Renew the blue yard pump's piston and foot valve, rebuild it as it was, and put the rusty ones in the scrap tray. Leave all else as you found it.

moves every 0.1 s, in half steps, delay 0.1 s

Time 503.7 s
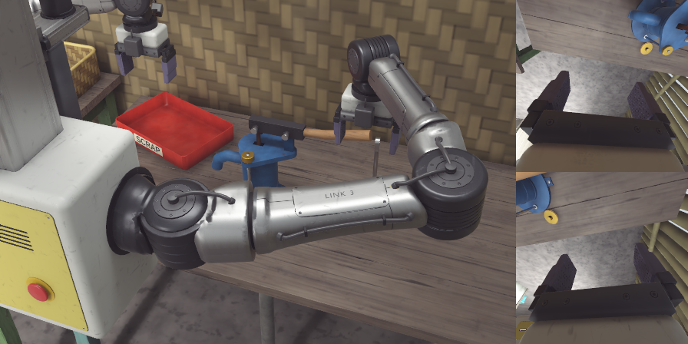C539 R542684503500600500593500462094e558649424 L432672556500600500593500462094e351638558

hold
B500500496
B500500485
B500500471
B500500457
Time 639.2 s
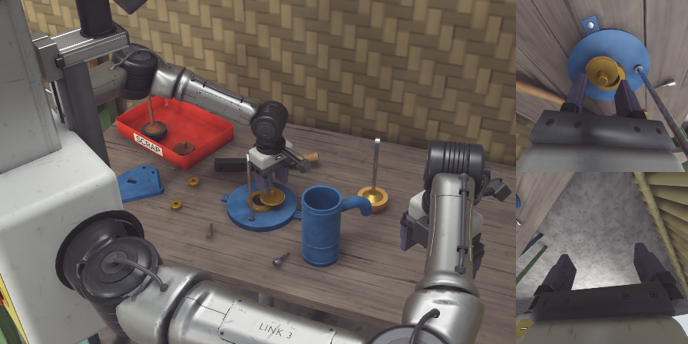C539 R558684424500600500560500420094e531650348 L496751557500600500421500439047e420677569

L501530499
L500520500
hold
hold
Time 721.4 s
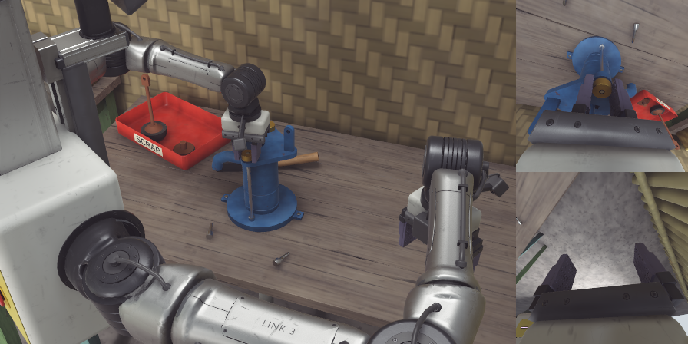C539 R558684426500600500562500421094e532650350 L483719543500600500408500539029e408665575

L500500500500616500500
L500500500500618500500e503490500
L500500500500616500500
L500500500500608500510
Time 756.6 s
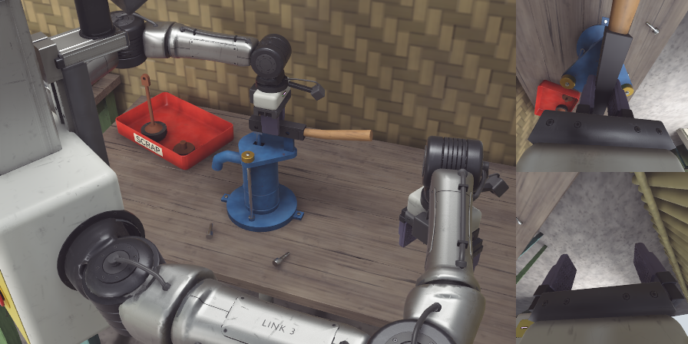C539 R558684426500600500562500421094e532650350 L498708554500600500463500407022e418658572

hold
hold
hold
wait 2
L500488500
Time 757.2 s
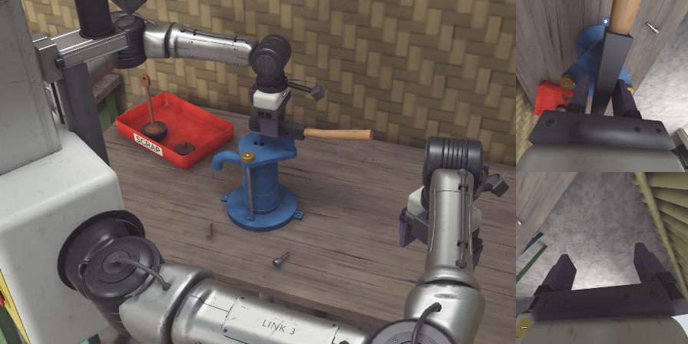C539 R558684426500600500562500421094e532650350 L498709554500600500463500407038e418658572

L500472500
L500448500500498500500
L498432490500492500507
L497448455500468500500e508466494
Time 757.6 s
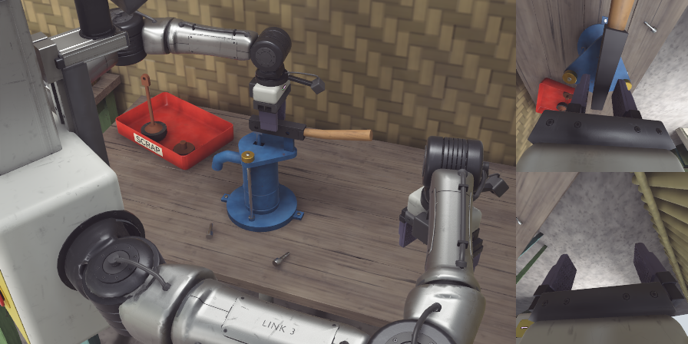C539 R558684426500600500562500421094e532650350 L498703554500600500463500407038e418655572

L495482418500442500500e516480491
L494522398500428500500e525500487
L492550394500424500500
L491568399500426500500
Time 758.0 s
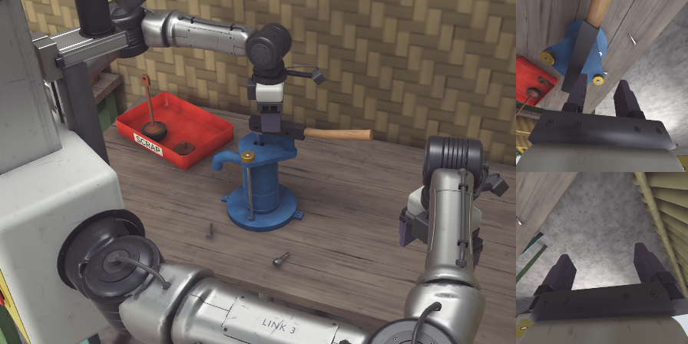C539 R558684426500600500562500421094e532650350 L497698539500600500500500400045e421651570

L493576405500430500500
L494588417499440499500
L494598428499448499500
L495606442500456500500e528558477
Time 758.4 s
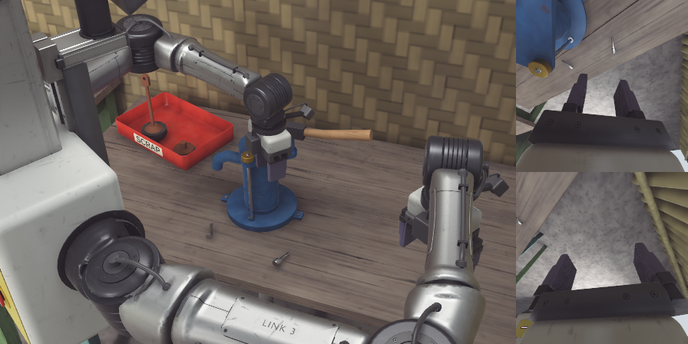C539 R558684426500600500562500421094e532650350 L495715518500600501549501413045e429660565

L497612455500466500500e525562474
L499614467499476499500e518564476
L499614477499484499500
L498602487500490500500
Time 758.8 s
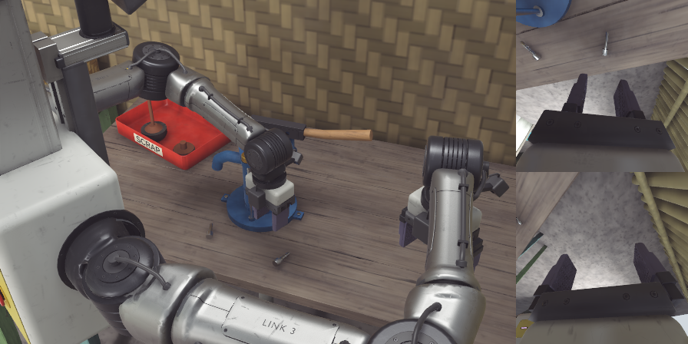C539 R558684426500600500562500421094e532650350 L495739508500600501571500429045e435674560

L498586496
L500558500
L500536500
L500514500
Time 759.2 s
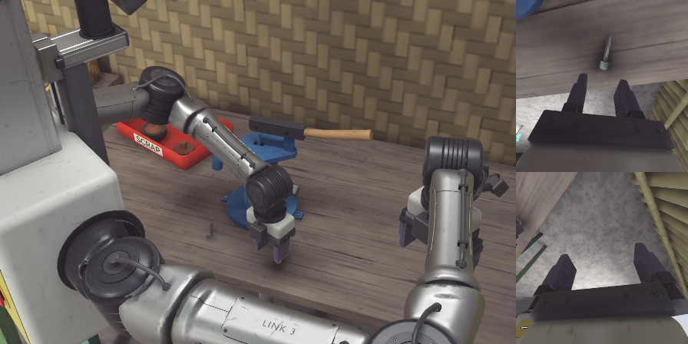C539 R558684426500600500562500421094e532650350 L495758506500600500574500433045e436685556

L500504500
hold
hold
L500508500500496500487
L503518500500494500500
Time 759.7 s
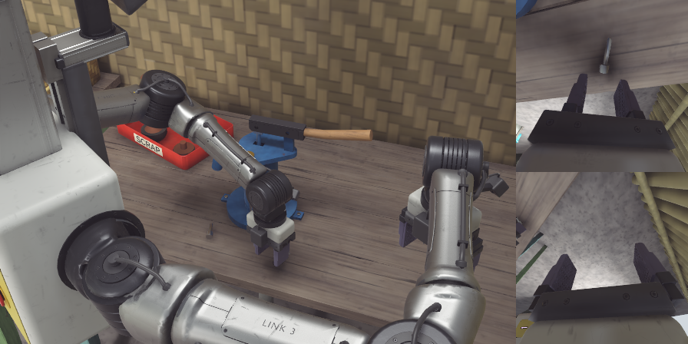C539 R558684426500600500562500421094e532650350 L495760506500600501574500433045e436687555

L501530499500496500500
L501538499500498500500e504516490
L500536500500498500500
L500524500
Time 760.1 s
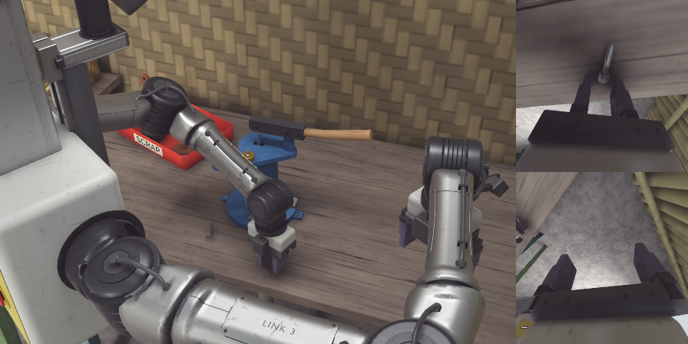C539 R558684426500600500562500421094e532650350 L495767506500600501576500435032e436690554

L500510500
hold
L500500500500500500475
hold
hold
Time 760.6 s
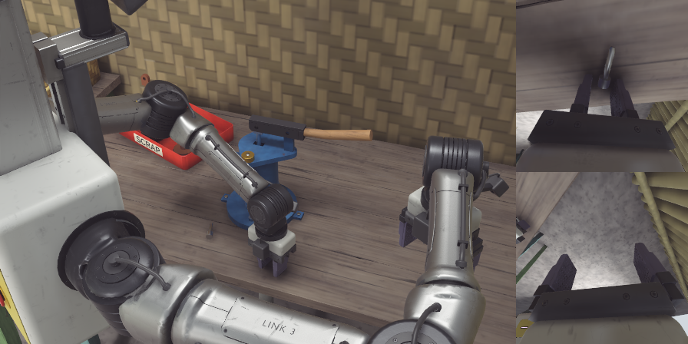C539 R558684426500600500562500421094e532650350 L495769506500600500576500435032e436692553

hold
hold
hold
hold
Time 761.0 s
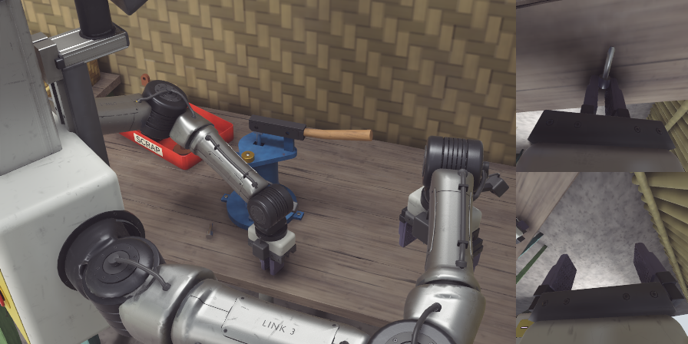C539 R558684426500600500562500421094e532650350 L495769506500600500576500435014e436692553

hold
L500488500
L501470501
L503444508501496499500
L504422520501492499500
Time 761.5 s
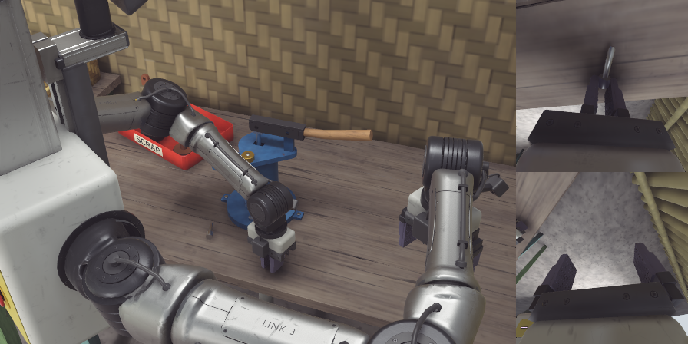C539 R558684426500600500562500421094e532650350 L495766506500600500576500435015e436690554

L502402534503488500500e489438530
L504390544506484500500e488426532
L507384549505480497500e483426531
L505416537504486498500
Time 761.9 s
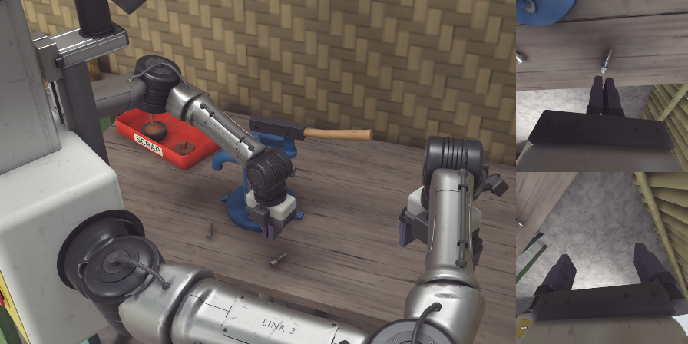C539 R558684426500600500562500421094e532650350 L496746513501600503582501442004e434677560

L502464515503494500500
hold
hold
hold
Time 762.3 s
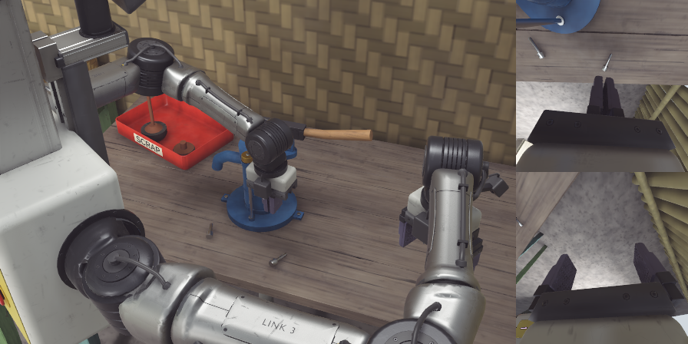C539 R558684426500600500562500421094e532650350 L496735517502600505585501448004e432671563

hold
L498512493500504500540
L493526483499508501500
L490552469496516502500
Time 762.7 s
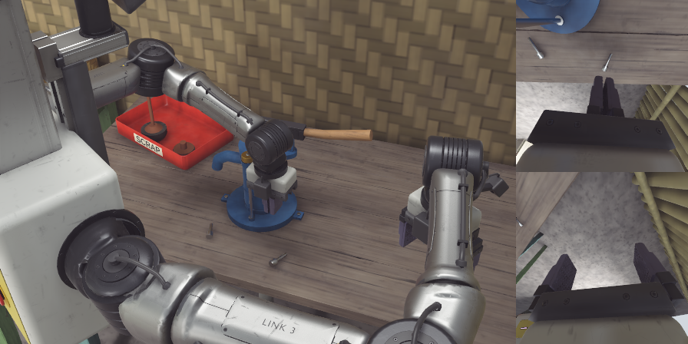C539 R558684426500600500562500421094e532650350 L496736517502600506585501447004e432671562

L488572460495522503500
L486582455495522503500
L486582458496520502500e513544477
L492562476497512500500
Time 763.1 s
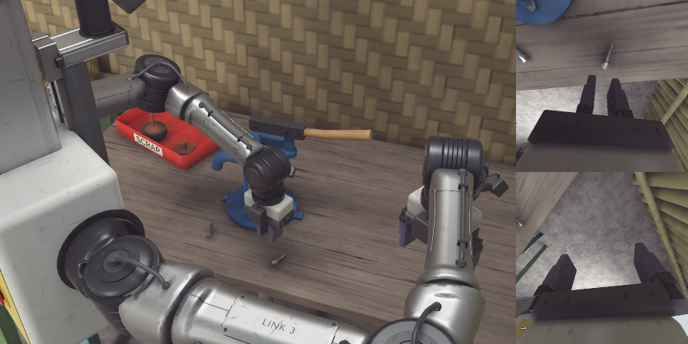C539 R558684426500600500562500421094e532650350 L494750509500600502576501436026e434681559

L497540495
L500518503
L501506501
hold
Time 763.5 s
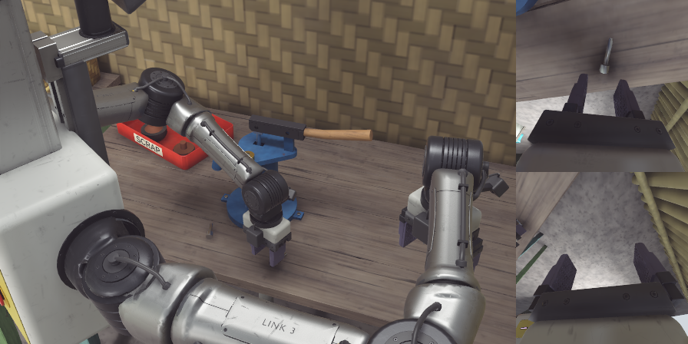C539 R558684426500600500562500421094e532650350 L493760506500600501573500432044e435686556

hold
L499508499500500500488
L500518500
L501532499
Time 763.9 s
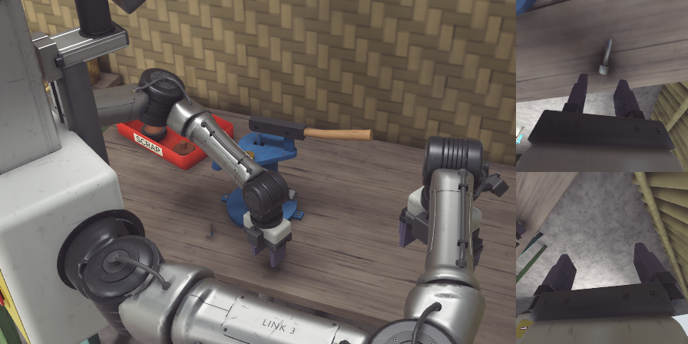C539 R558684426500600500562500421094e532650350 L493761506500600501573500432044e435686556

L501538499
L500534500
L500522500
L500510500
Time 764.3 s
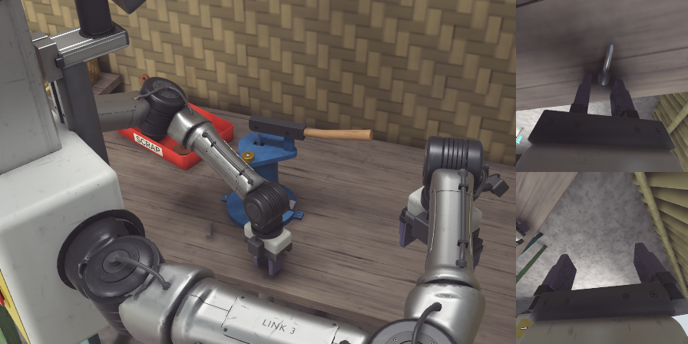C539 R558684426500600500562500421094e532650350 L493768505500600501573500432032e435691554

hold
hold
L500500500500500500475
hold
hold
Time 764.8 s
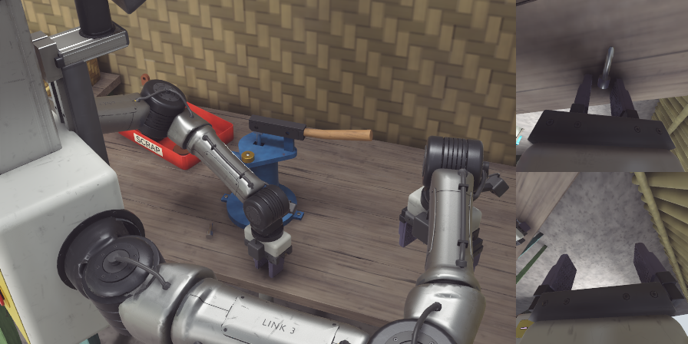C539 R558684426500600500562500421094e532650350 L493769505500600501573500432032e435692554

hold
hold
hold
hold
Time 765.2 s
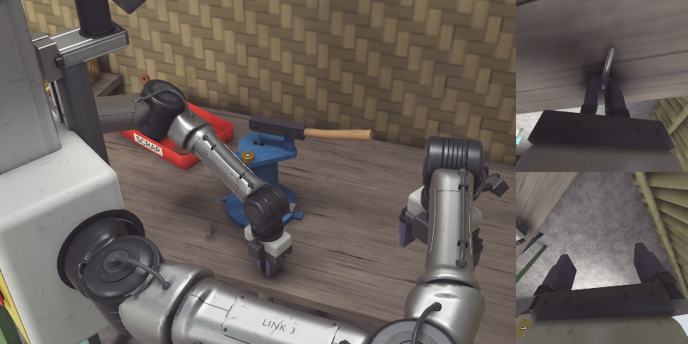C539 R558684426500600500562500421094e532650350 L493769505500600501573500432014e435692554

hold
L500488500
L500470503500498500500
L502444510500496500500e498464517
L505422521501492499500e497448524
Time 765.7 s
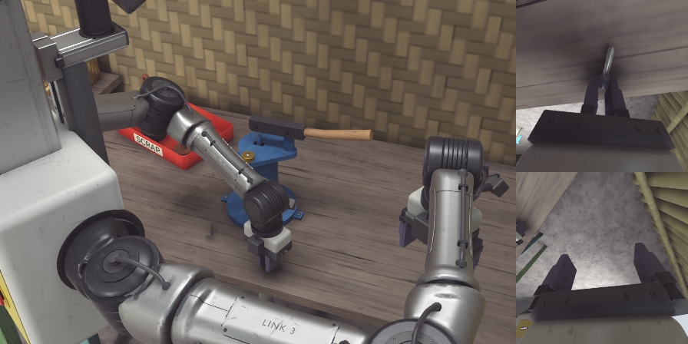C539 R558684426500600500562500421094e532650350 L493765506500600501574500432014e435690554

L508402534504486498500e490440529
L508388545504480498500e486434531
L511382550505478497500e485428529
L512384553505478497500
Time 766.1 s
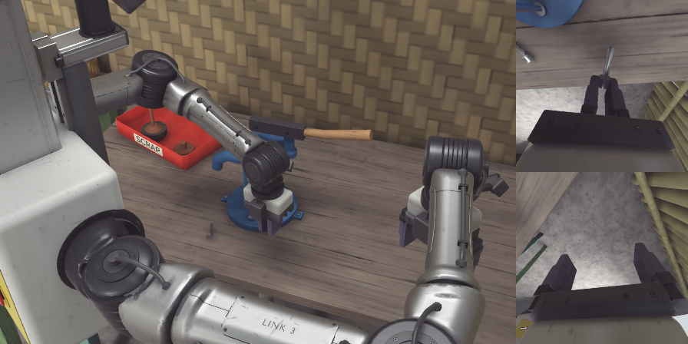C539 R558684426500600500562500421094e532650350 L495742514502600503581500442014e433677561

L512386553505476497500
L512388553507476495500
L511402550507480495500
L512424543505484497500e488450508
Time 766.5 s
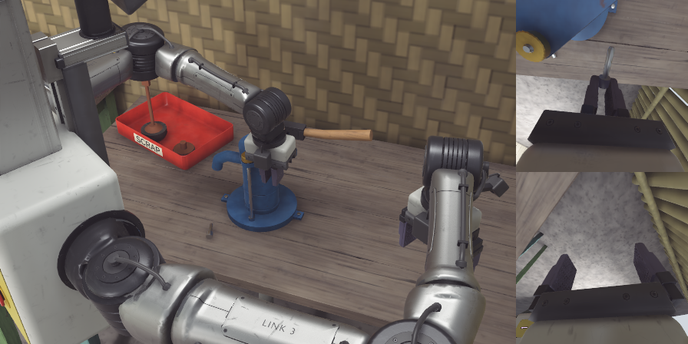C539 R558684426500600500562500421094e532650350 L497717525504600509590500457014e428663566

L512456535503490500500
L510482528
L505496515
hold
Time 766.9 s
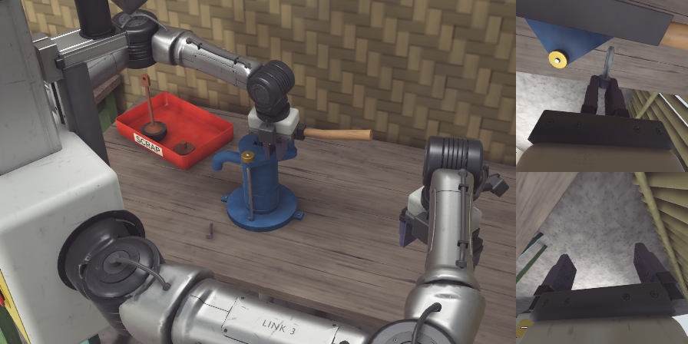C539 R558684426500600500562500421094e532650350 L499709533504599510593500462014e426656567

hold
hold
L503502505
L506502511
L505500512501498499500
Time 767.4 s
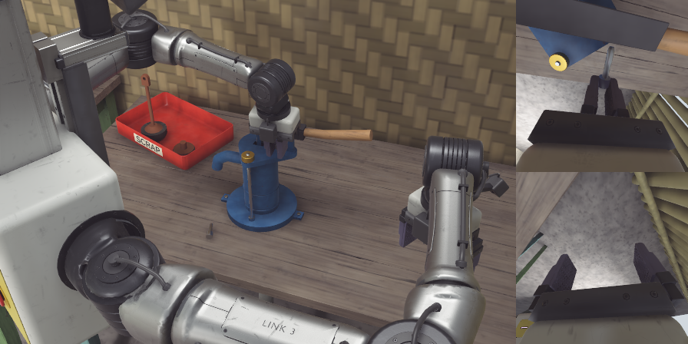C539 R558684426500600500562500421094e532650350 L500709534504599511593500462014e426656567

L505500510
L502500507500500500500
hold
hold
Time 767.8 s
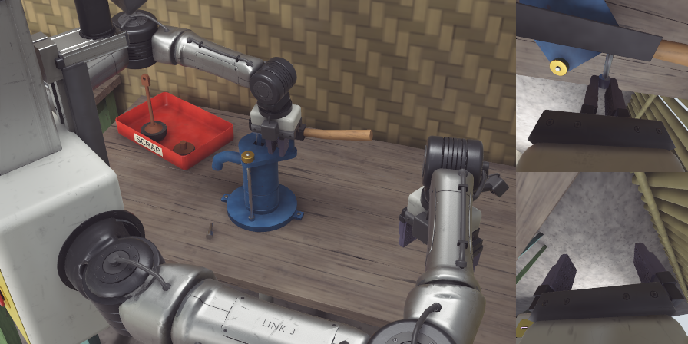C539 R558684426500600500562500421094e532650350 L500709536504599511593500463014e426656567

hold
L503500505
L505500510
L505500507
hold
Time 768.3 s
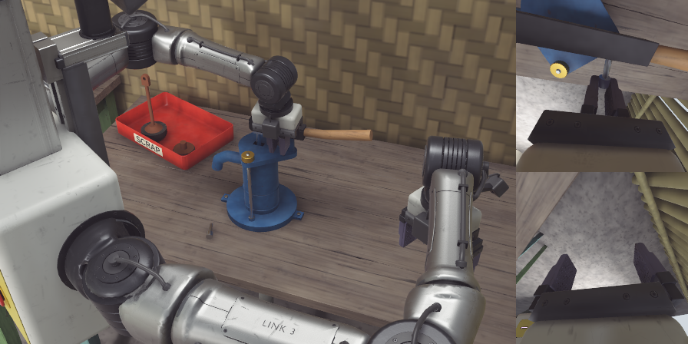C539 R558684426500600500562500421094e532650350 L501709537504599511593500463014e426656567

L500500500
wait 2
L503500505
L505500512
L508500521
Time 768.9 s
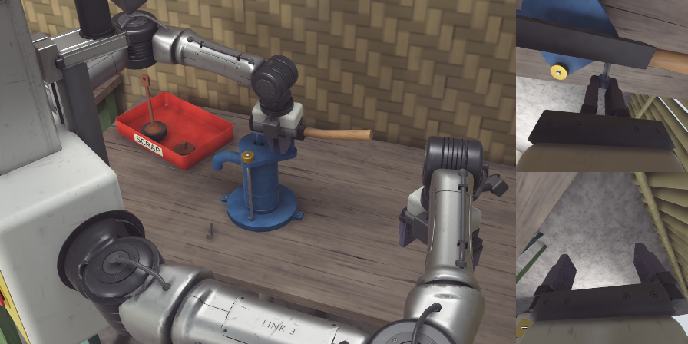C539 R558684426500600500562500421094e532650350 L501709538504599511593500463014e426656567

L511500526
L508500524
L507500517
hold
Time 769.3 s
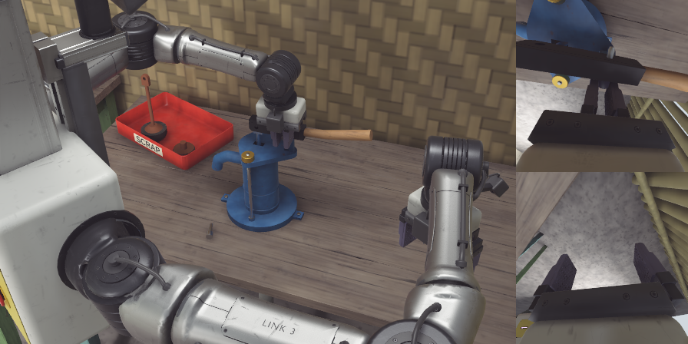C539 R558684426500600500562500421094e532650350 L503709543504599511593500463014e425657568

hold
L500500500
hold
L500500500500500500516
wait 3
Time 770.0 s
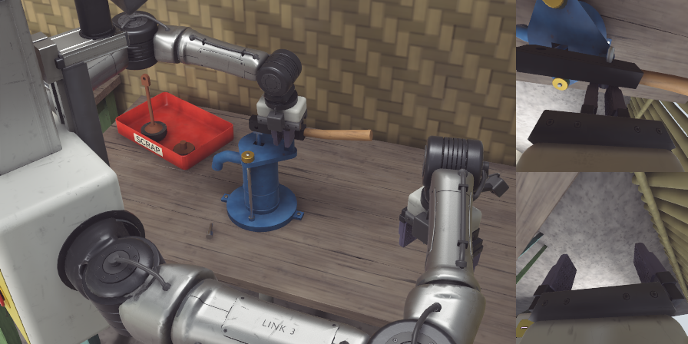C539 R558684426500600500562500421094e532650350 L504709543504599511593500463014e425657568

hold
hold
hold
hold
L499488499
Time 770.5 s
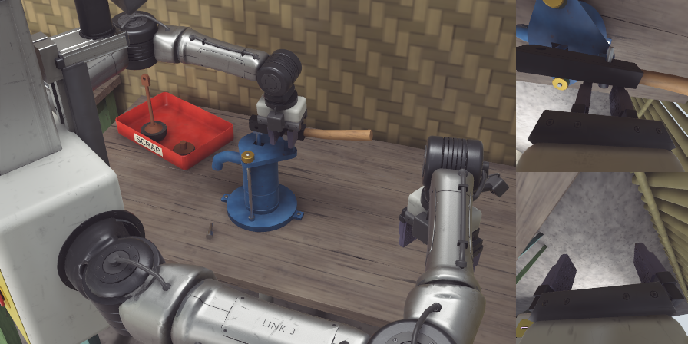C539 R558684426500600500562500421094e532650350 L504709543504599511593500463030e425657568

L496474496
L484460491499496499500
L464456487497492500514
L429486477496486502500e451486526
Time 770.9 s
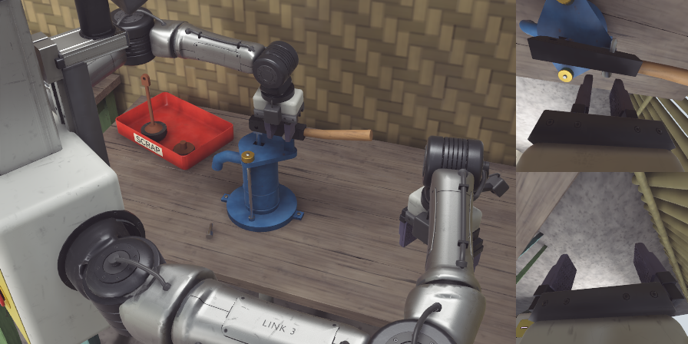C539 R558684426500600500562500421094e532650350 L501703542505599510594499465030e424654568

L400524470493480502500e433508534
L389550468490476502500e428526533
L392562468490476502500e431530527
Re500504500 L402574472493478502500e436540521
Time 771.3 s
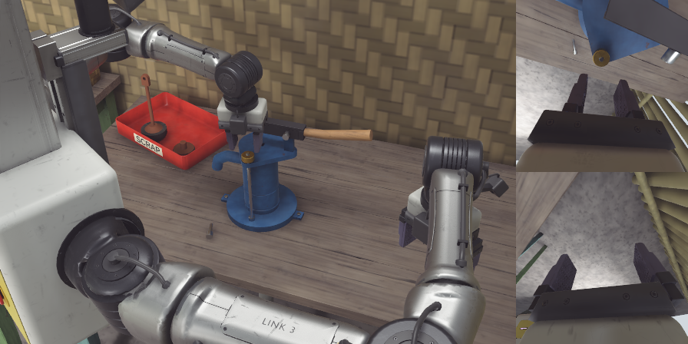C539 R558684426500600500562500421094e532650350 L480708536502600506598499479044e411655574

L413588474495482503500e446550516
L431602479495486503500
L447612485495488503500
L462616488496492502500
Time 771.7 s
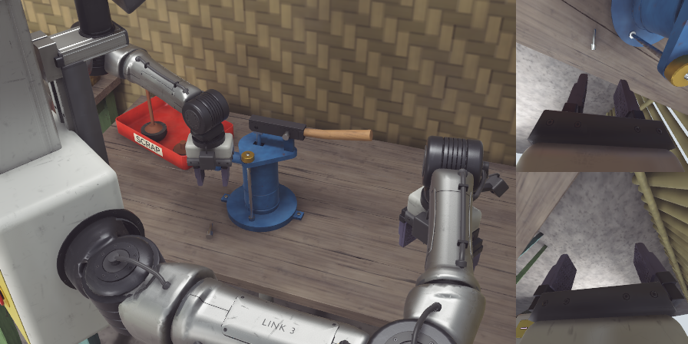C539 R558684426500600500562500421094e532650350 L462729531500600502600500492044e399666578

L474618493497496500500e491560492
L486608495500496500500
L494588498
L500560500
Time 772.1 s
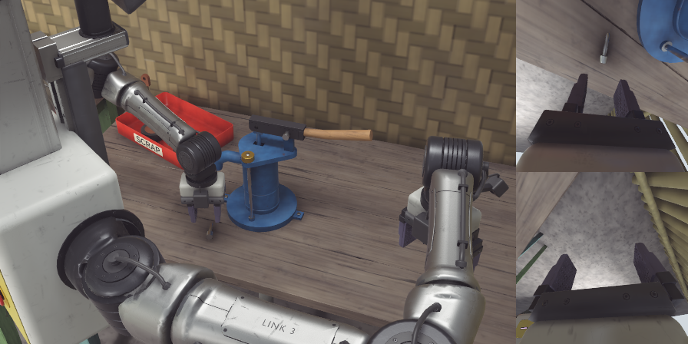C539 R558684426500600500562500421094e532650350 L457753529500600501600500496044e396679577

L500536500
L499516501
hold
hold
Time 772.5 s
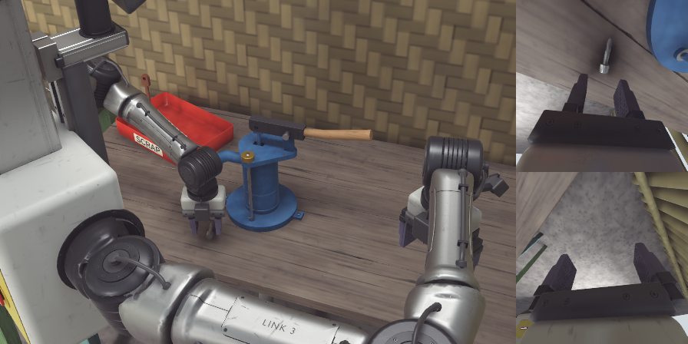C539 R558684426500600500562500421094e532650350 L457760529500600501600500496044e397685575

hold
hold
L500508500500500500487
L501520501
L501532499
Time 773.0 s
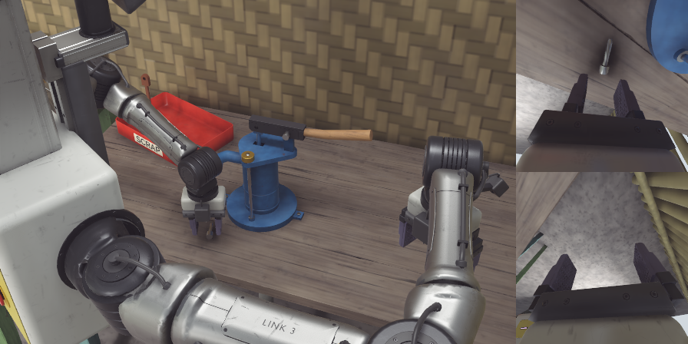C539 R558684426500600500562500421094e532650350 L457761529500600501600500496044e397685575

L501540499e508516494
L500534500
L500522500
L500512500
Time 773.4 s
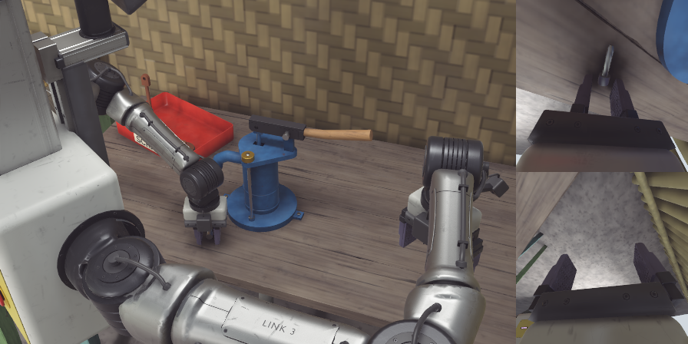C539 R558684426500600500562500421094e532650350 L458769529500600501600500496031e398688574

hold
hold
L500498500500500500476
hold
hold
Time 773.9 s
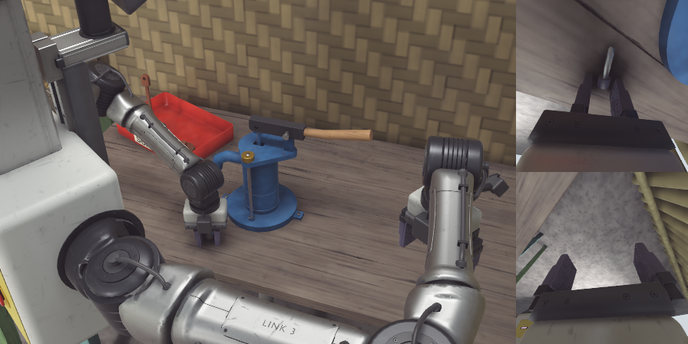C539 R558684426500600500562500421094e532650350 L458769529500600501600500496031e398689573

hold
hold
hold
hold
